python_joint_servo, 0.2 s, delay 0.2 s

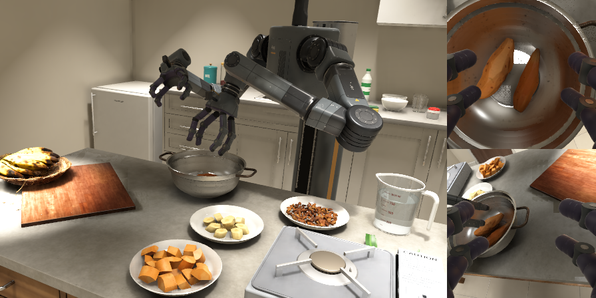R joints 11 40 -10 119 -96 63 -106, 567 -37 276, 37 82 -44, 77 -54 -35, 88, tips 22 -58 176, 22 49 176, -22 49 176, -22 -49 176. L joints 13 58 -15 137 -140 100 -24, 502 233 163, 46 15 -87, 38 -93 4, 96, tips 22 58 176, 22 -57 176, -22 -57 176, -22 57 176. Torso joints 648. Camera 886 1346 516, -36 -89 -30, -93 36 5
right.servo_j([0.187, 0.693, -0.172, 2.071, -1.674, 1.102, -1.842])
right.gripper.move(0.088)
right.move_thumb(0.022, -0.058, 0.176)
right.move_index(0.022, 0.049, 0.176)
right.move_middle(-0.022, 0.049, 0.176)
right.move_ring(-0.022, -0.049, 0.176)
left.servo_j([0.223, 1.008, -0.265, 2.393, -2.446, 1.742, -0.427])
left.gripper.move(0.096)
left.move_thumb(0.022, 0.058, 0.176)
left.move_index(0.022, -0.057, 0.176)
left.move_middle(-0.022, -0.057, 0.176)
left.move_ring(-0.022, 0.057, 0.176)
torso.move(0.648)

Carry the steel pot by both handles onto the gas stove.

right.servo_j([0.442, 0.648, -0.352, 1.895, -1.674, 1.307, -1.734])
right.gripper.move(0.056)
right.move_thumb(0.022, -0.042, 0.176)
right.move_index(0.022, 0.030, 0.176)
right.move_middle(-0.022, 0.030, 0.176)
right.move_ring(-0.022, -0.030, 0.176)
left.servo_j([0.417, 1.060, -0.443, 2.362, -2.395, 1.862, -0.079])
left.gripper.move(0.097)
left.move_index(0.022, -0.058, 0.176)
left.move_middle(-0.022, -0.058, 0.176)
left.move_ring(-0.022, 0.058, 0.176)
